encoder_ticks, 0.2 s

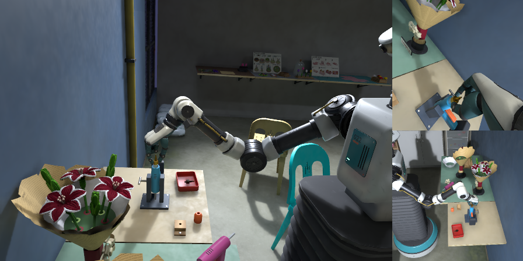R joints 48 14 82 24 -93 -15, 628 -295 195, 0 0 -100, 95 30 0, 4, tips 15 34 124, 15 62 126, 7 44 67, -9 40 59, -21 40 53. Torso joints 349. Base. Camera 602 582 697, -12 -91 -39, -99 10 7
2593,2205,2986,2321,989,1875,4,15,34,124,15,62,126,7,44,67,-9,40,59,-21,40,53,349,0,0,2048

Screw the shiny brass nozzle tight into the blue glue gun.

2571,2115,3002,2020,1008,2160,0,17,48,119,18,44,119,7,44,65,-10,41,57,-21,40,52,349,0,0,2048
